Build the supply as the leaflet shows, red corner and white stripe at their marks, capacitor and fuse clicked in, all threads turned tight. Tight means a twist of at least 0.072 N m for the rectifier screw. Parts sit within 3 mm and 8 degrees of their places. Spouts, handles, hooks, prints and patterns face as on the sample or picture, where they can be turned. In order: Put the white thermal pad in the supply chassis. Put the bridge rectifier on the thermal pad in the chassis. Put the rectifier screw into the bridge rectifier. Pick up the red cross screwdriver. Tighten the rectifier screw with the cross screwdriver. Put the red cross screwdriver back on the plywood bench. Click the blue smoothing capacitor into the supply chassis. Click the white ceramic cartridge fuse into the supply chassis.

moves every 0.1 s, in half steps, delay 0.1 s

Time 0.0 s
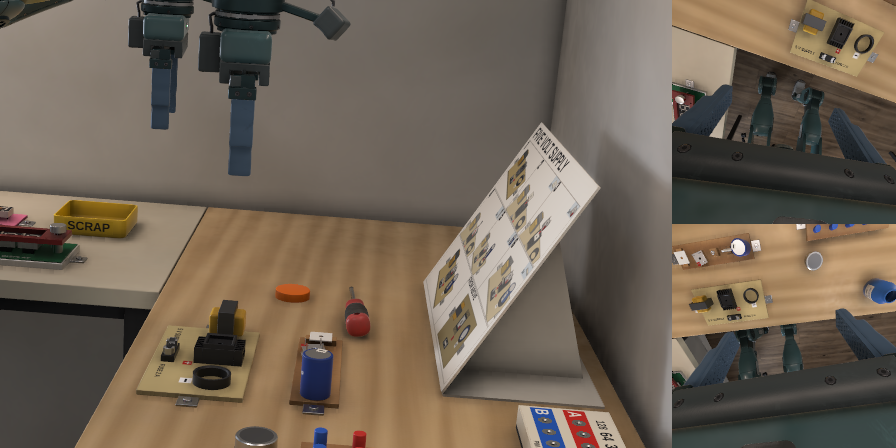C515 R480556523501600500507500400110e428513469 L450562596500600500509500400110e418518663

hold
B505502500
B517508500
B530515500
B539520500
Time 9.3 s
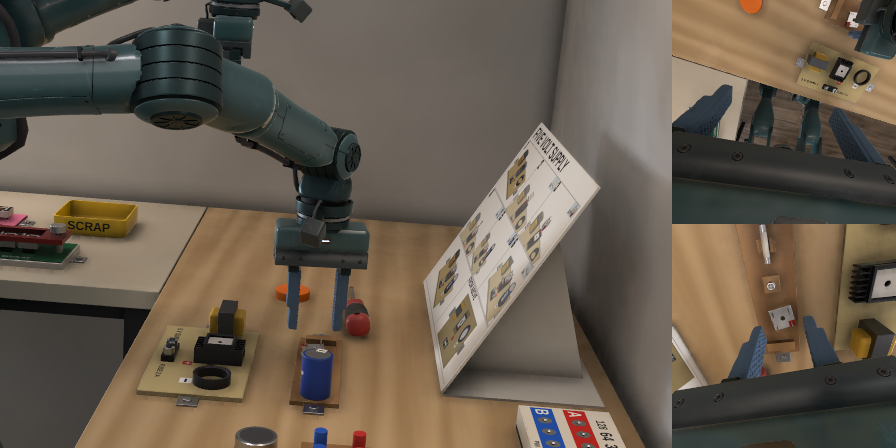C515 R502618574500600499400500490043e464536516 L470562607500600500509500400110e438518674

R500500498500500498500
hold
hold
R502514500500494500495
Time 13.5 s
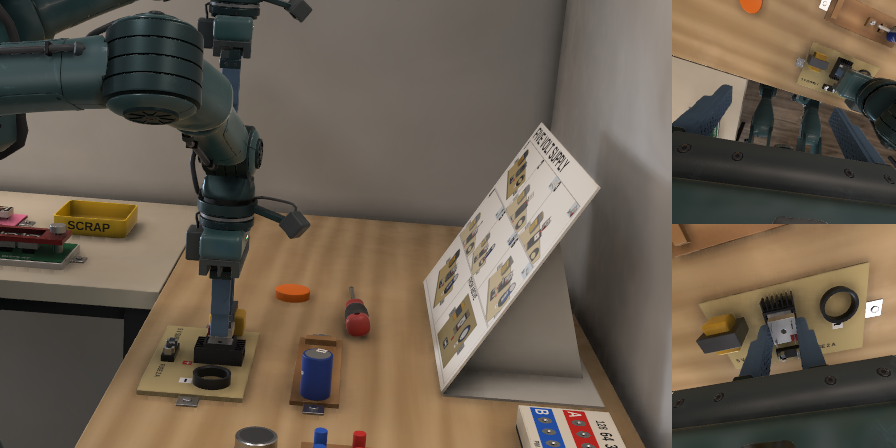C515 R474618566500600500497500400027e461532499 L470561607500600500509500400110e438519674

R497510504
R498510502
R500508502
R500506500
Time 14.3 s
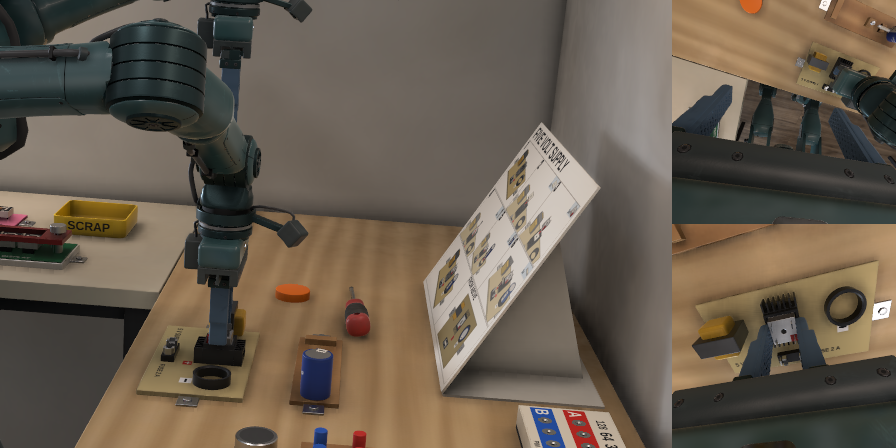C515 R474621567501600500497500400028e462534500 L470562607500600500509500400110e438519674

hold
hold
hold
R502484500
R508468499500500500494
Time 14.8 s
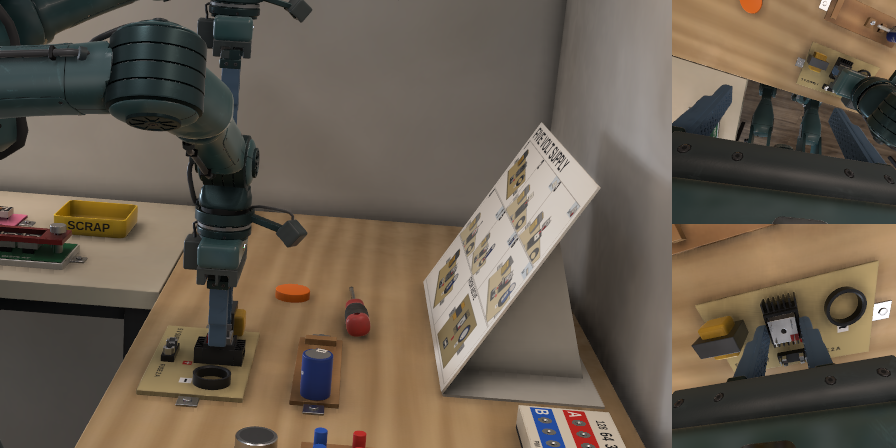C515 R474621567501600500497500400035e462534500 L470562607500600500509500400110e438519674

R533466497
R563472495498500502492
R590484494
R600496494500500500497e507514521
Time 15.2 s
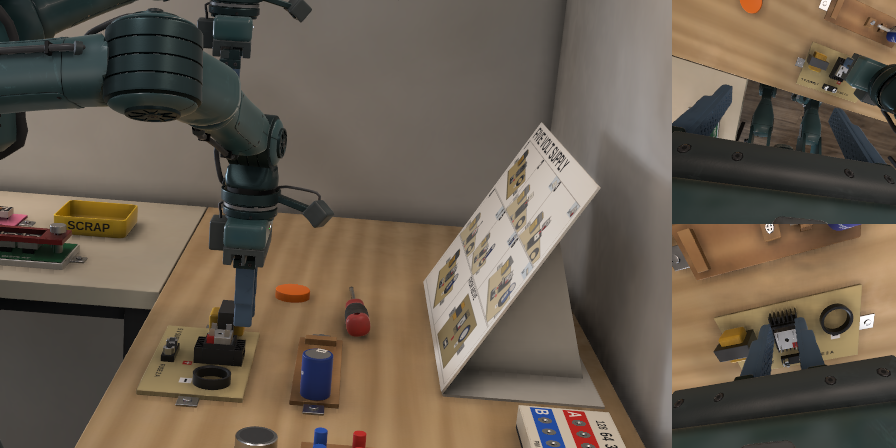C515 R484614566501600499497499400025e461532499 L469561607500600500509500400110e438519674

R594506493e507516523
R582512493
R551518495
R522522499
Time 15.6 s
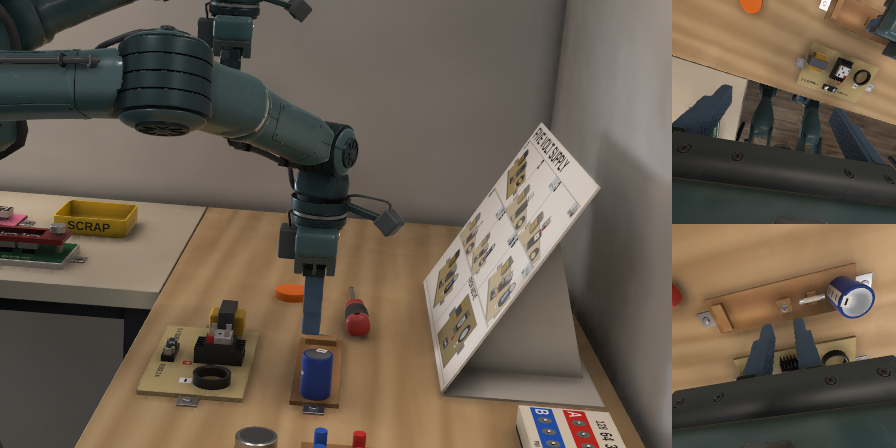C515 R503615564500600500497500400022e463536504 L470561607500600500509500400110e438518674

R508514501
R502506500
hold
hold
R498508500500500500494 L510510501
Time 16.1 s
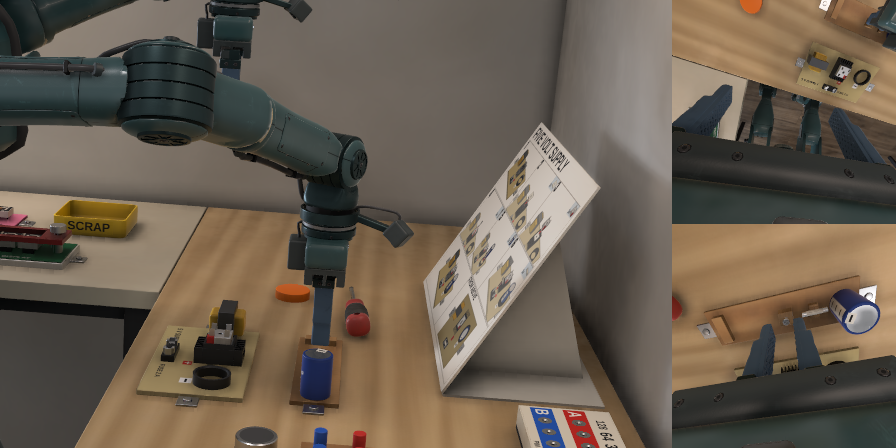C515 R504618564501600500497500400022e464538506 L470562607500600500509500400110e438518674

R498518500 L522518505500494500494
R500522500 L527522506500476500500
R502518500 L529524506500456500495
R500512500 L529526506500436500500
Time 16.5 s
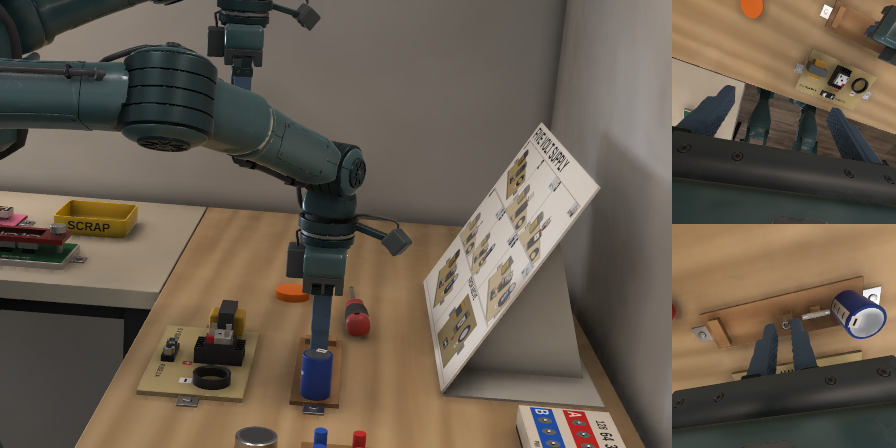C515 R504621564501600500497500400016e464540506 L473565608500600500516500401104e438520674

R500506500 L529526506500422500496
R500502500 L529524508500416500500e503496494
R500502500500500500490 L529524508500416500495
L529522506500416498500
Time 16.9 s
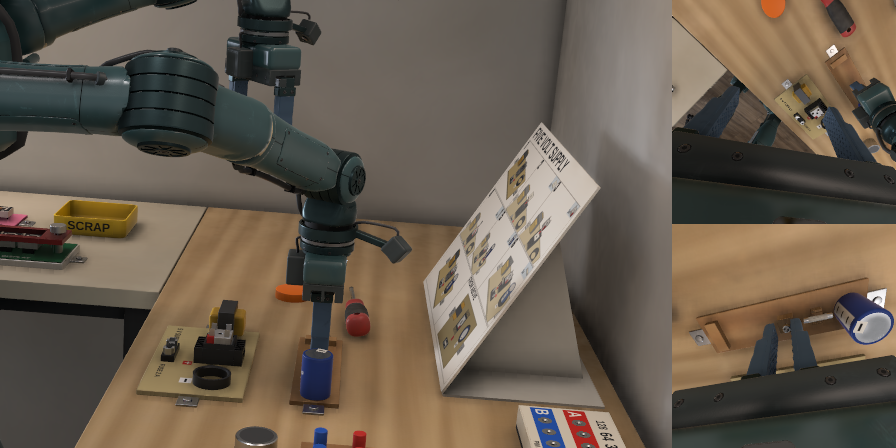C515 R504622564501600500497500400016e464541507 L480570610500600500565500424096e440521673

L529524506500416498495
L529526506500416500500
L529526506500416500496
R500498502502500500497 L529524506500416500500e506498489
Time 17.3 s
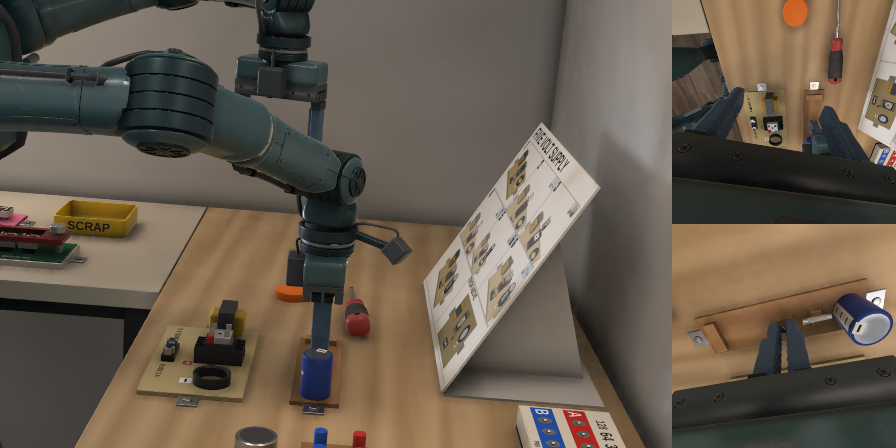C515 R504623564501600499497499400008e464541507 L486576611500600500598500478086e441522671

R500496502 L529524508500416500495e506496489
R500484502 L527524508500416500500
R500468502 L527524506500416498496
R496454501 L529526506500416498500
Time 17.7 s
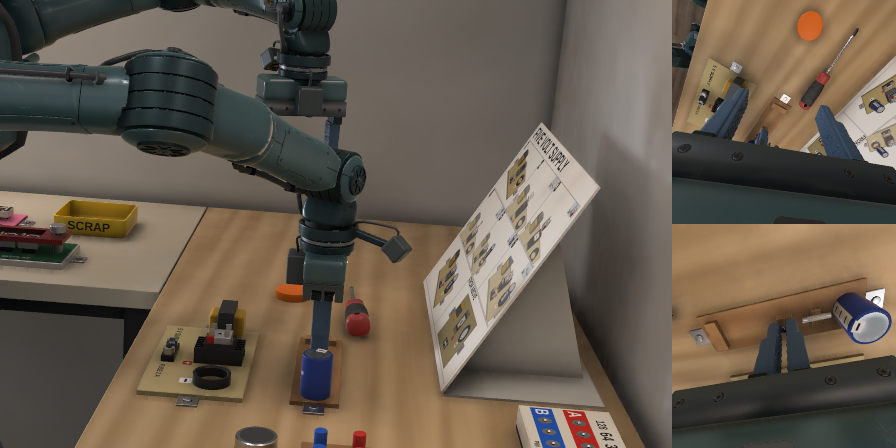C515 R504621564501600500497500400008e464540506 L493581613500600500592500540077e443522668

R488448500 L529526506500416500495
R463454503 L527526506500416500500
R437468503 L527524506500416500496
R414482506 L527526506500416500500e508504483
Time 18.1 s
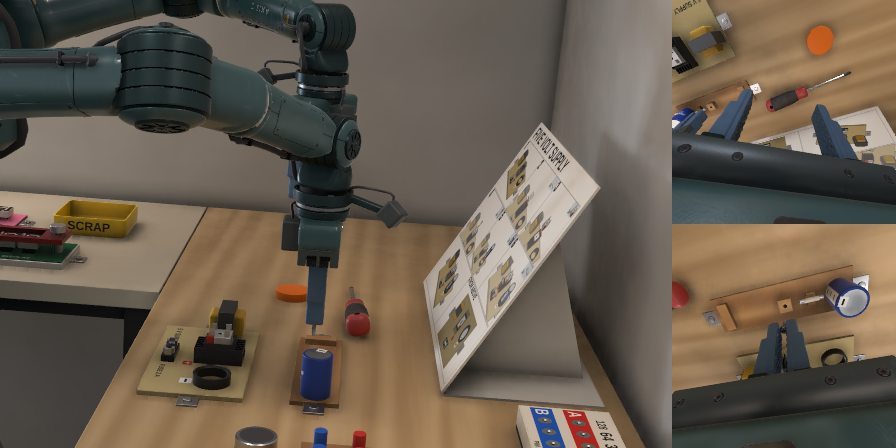C515 R502612564501600500497500400008e463534503 L498586614500600500556500583068e445524666

R408494507e490470482 L525528506500416500495e508502483
R412504506 L525528506500416498500
R423512505 L525530506500416500496
R447520505 L525530506500416500500
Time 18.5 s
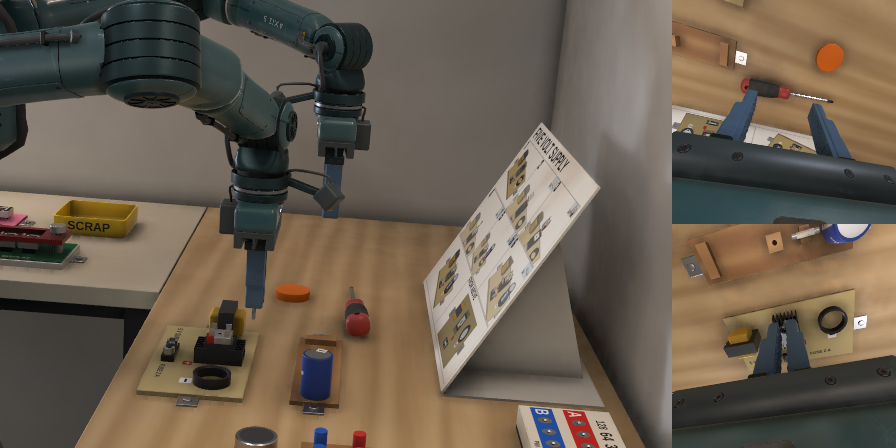C515 R484609566501600500497500400008e461528499 L504592615500600500496500600059e447525662

R473522502 L525530506500416500495
R490514501 L523530505500416500500
R498504500 L522532505500416500500
R500500500 L518534502500416500500
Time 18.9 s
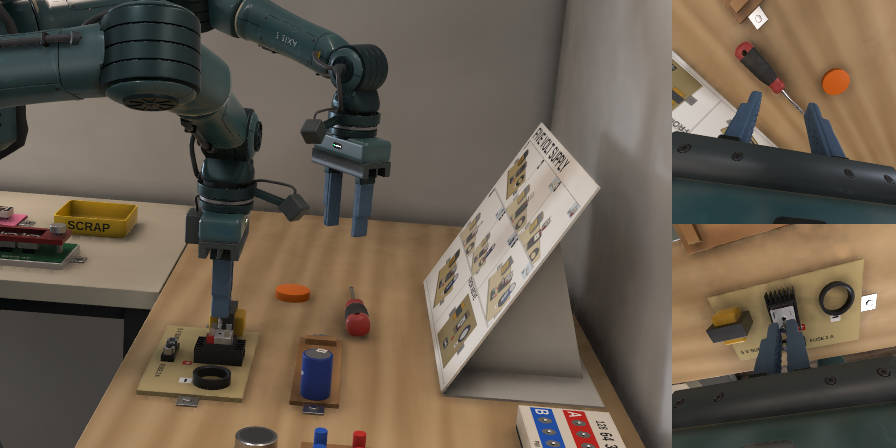C515 R474613567501600500497500400008e461529499 L510599617500600500431500573050e449528658

L518534504502418500500
L516534504502422500500
L512536502500430500500
L506538501500452500500
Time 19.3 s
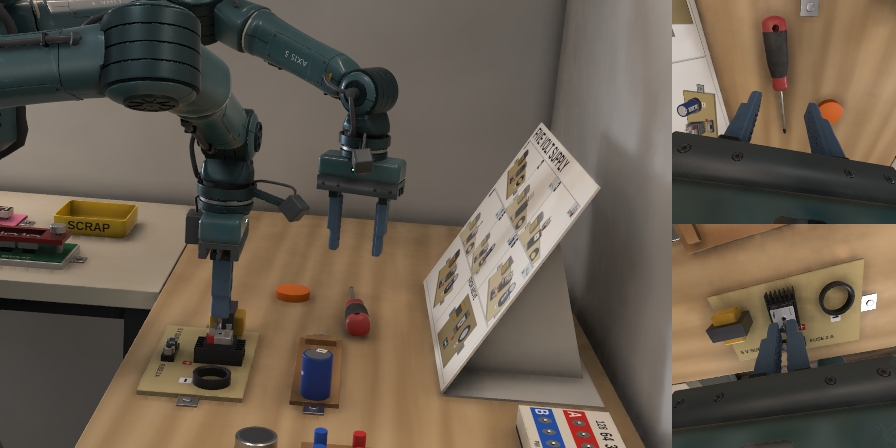C515 R474613567501600500497500400008e461529499 L514607618500600500402500519050e452532654

L504538501500474500500
L502536500
L500532500
L500518500
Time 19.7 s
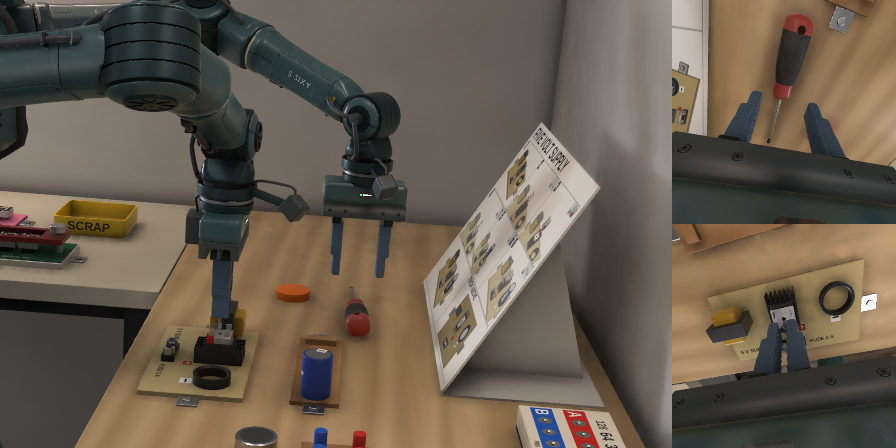C515 R474613567501600500497500400008e461529499 L515615618500600500400500494050e453536652

L500506500500500500500
hold
hold
R500506500 L500518500500500500494
R500510500498500498500 L502538500500500500490
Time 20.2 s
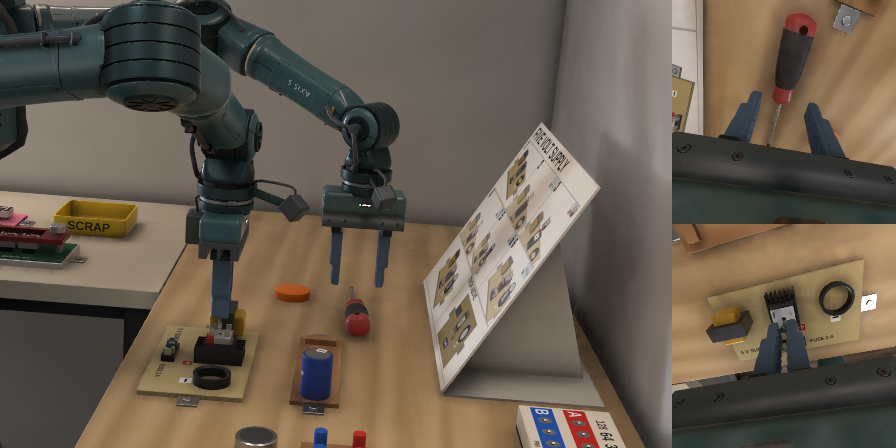C515 R474613567501600500497500400008e461529499 L515618618500600500400500495050e453538652

R502512500 L502546500
R500512500500500500500 L502544500
R500512500 L500534500
R500514500 L502524500
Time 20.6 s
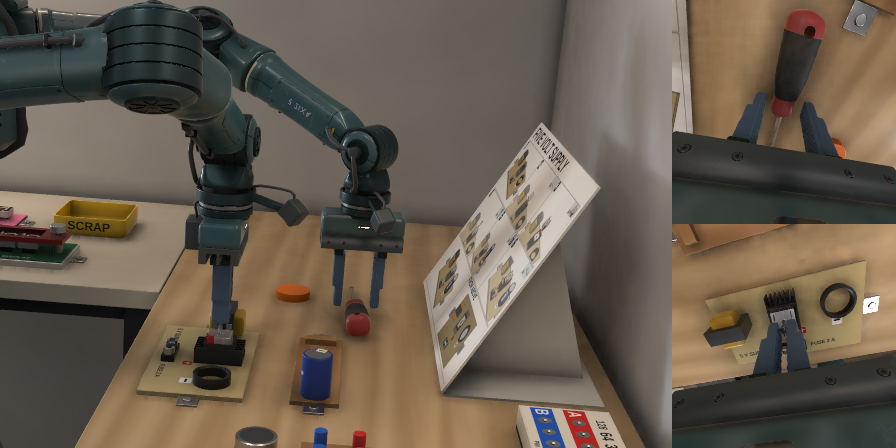C515 R474615567502600500497500400008e461530499 L515626618500600500400500494040e454543650

R500516500 L502514500
L500508500
hold
hold
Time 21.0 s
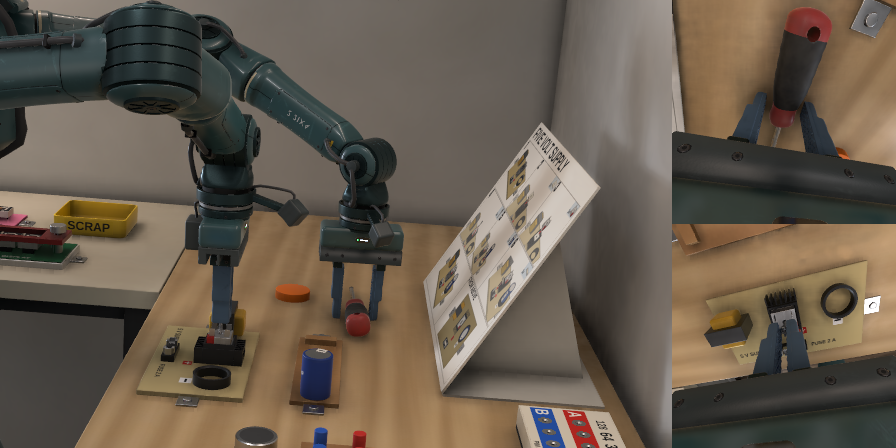C515 R474615567502600500497500400008e461530500 L515630618500600500400500495040e454545650

R498510498
R498504498
R498500498
R500494498
